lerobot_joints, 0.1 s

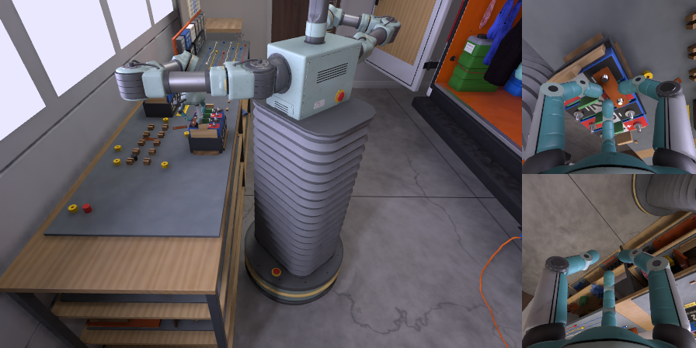R joints 121 85 -109 125 -123 121 108, 329 -422 232, 0 0 -100, 33 94 0, 34, tips 0 -25 146, 22 12 147, -22 12 147. L joints 94 64 -100 130 -124 101 85, 372 293 141, 0 0 -100, 63 78 0, 23, tips 0 23 133, 15 -11 131, -15 -11 131. Torso joints 378. Base. Camera -625 749 729, 60 -49 -64, -63 -78 1
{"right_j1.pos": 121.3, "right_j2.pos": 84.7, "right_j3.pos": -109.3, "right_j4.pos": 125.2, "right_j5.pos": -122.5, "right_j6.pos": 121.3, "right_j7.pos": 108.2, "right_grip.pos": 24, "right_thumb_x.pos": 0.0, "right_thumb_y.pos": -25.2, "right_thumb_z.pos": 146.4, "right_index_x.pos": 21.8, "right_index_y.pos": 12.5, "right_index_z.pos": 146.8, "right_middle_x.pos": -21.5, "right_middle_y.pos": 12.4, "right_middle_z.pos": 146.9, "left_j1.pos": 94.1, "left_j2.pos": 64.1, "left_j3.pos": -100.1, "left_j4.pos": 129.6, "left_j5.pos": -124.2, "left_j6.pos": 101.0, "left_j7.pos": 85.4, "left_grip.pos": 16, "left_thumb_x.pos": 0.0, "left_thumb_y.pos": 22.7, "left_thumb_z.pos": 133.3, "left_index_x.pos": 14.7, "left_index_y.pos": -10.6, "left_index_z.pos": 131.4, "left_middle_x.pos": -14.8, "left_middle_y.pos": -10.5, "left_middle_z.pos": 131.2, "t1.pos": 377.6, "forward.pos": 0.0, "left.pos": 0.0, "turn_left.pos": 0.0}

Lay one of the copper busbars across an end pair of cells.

{"right_j1.pos": 121.3, "right_j2.pos": 84.7, "right_j3.pos": -109.3, "right_j4.pos": 125.2, "right_j5.pos": -122.5, "right_j6.pos": 121.3, "right_j7.pos": 108.2, "right_grip.pos": 24, "right_thumb_x.pos": 0.0, "right_thumb_y.pos": -24.9, "right_thumb_z.pos": 146.4, "right_index_x.pos": 22.2, "right_index_y.pos": 13.1, "right_index_z.pos": 146.8, "right_middle_x.pos": -22.2, "right_middle_y.pos": 12.9, "right_middle_z.pos": 147.0, "left_j1.pos": 94.0, "left_j2.pos": 64.0, "left_j3.pos": -100.1, "left_j4.pos": 129.6, "left_j5.pos": -124.2, "left_j6.pos": 101.0, "left_j7.pos": 85.5, "left_grip.pos": 6, "left_thumb_x.pos": 0.0, "left_thumb_y.pos": 17.9, "left_thumb_z.pos": 130.9, "left_index_x.pos": 13.8, "left_index_y.pos": -8.4, "left_index_z.pos": 130.5, "left_middle_x.pos": -13.6, "left_middle_y.pos": -7.8, "left_middle_z.pos": 130.5, "t1.pos": 377.6, "forward.pos": 0.0, "left.pos": -0.1, "turn_left.pos": 0.0}
